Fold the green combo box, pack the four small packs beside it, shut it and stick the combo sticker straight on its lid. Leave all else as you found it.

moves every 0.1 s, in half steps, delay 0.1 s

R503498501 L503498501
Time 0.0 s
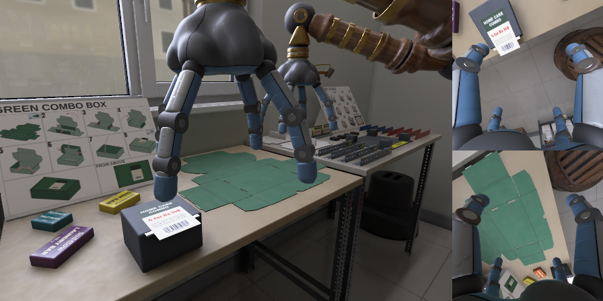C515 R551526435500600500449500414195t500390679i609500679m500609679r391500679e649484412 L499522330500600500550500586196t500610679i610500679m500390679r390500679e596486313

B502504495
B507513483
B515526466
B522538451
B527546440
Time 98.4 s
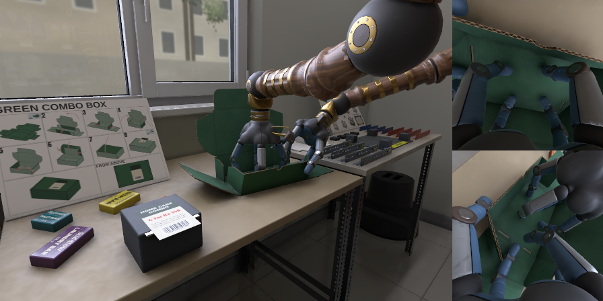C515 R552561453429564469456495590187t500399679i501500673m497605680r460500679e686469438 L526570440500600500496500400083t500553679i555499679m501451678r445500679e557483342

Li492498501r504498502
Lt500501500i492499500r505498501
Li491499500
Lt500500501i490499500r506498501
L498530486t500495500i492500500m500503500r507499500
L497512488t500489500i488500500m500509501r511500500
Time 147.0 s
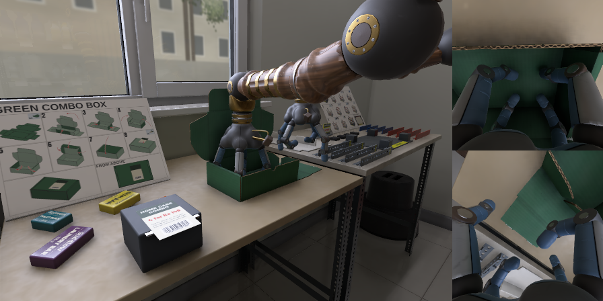C515 R569559470503600502441500580172t500403679i534500632m500595679r466500632e664474437 L511570430499600498485498401067t500546677i541501676m500460676r458500676e553484337

R497558499e487502499
R500546500
R500526500
hold
R499500498
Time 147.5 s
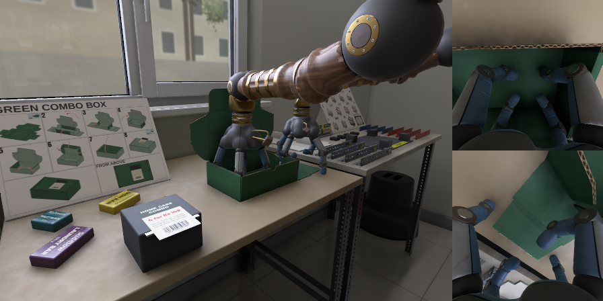C515 R568571470503600502440500580172t500403679i534500632m500595679r466500632e661474436 L511570430499600498485498401067t500546677i541501676m500460676r458500676e553484336

hold
Rt500503500m500502500
Rt500523502m500495500
Rt500523502m500485502
Rt500522500m500485502
Rt500523498m500485501
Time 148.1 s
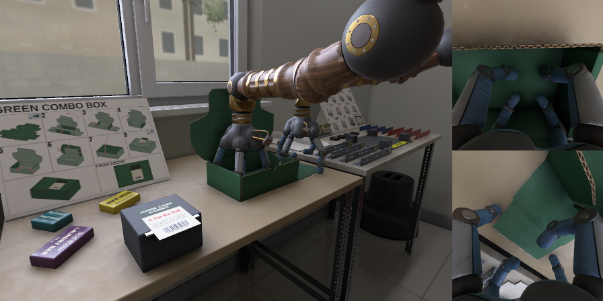C515 R568571470503600502440500580151t500420681i534500632m500590679r466500632e661474436 L511570430499600498485498401067t500546677i541501676m500460676r458500676e553484337

Rt500522497m500485501
Rt500520496m499485500
Rt500516495m499485500
Rt500513495m499485500
Rt500510496
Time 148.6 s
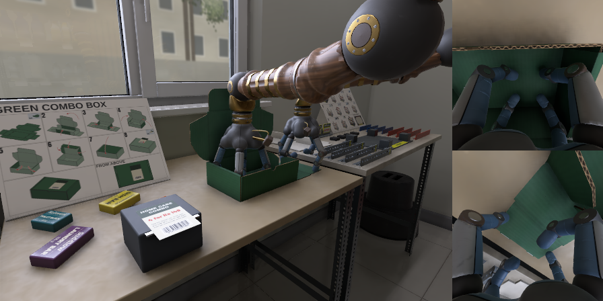C515 R568570470502600503440499580124t500436679i534500632m500579680r466500632e662474435 L511570430499600498485498401067t500546677i541501676m499460676r457500676e553484337

Rt500508497
Rt500507499
Rt500507501
Rt500506502
Rt500513502m500487500
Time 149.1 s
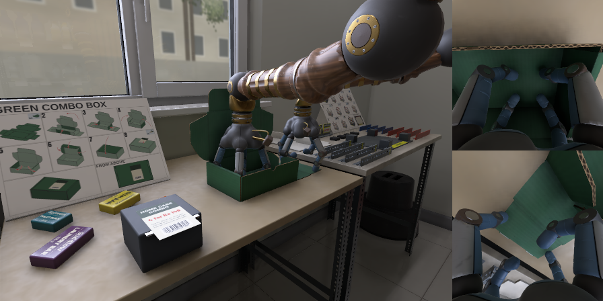C515 R568570470502600503440499580124t500433678i534500632m500577680r466500632e662475435 L511570430499600498485498401067t500546677i541501676m499460676r457500676e553484337

Rt500515501m500486500
Rt500518499
Rt500520497
Rt500522494
Rt500519494
